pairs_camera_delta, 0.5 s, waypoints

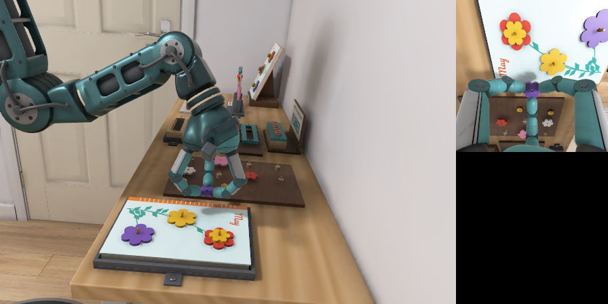R -38 73 618, -9 91 40, -86 -27 42, 25, tips 0 -21 136, 18 11 136, -17 10 137. Camera 371, 9 -91 -40

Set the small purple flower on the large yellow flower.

position x=-28 y=+12 z=-24 rotation rx=-0.1 ry=+0.8 rz=+0.3 grip=-15 thumb thumb_x=+0 thumb_y=+5 thumb_z=-3 index index_x=-6 index_y=-6 index_z=-4 middle middle_x=+6 middle_y=-5 middle_z=-4
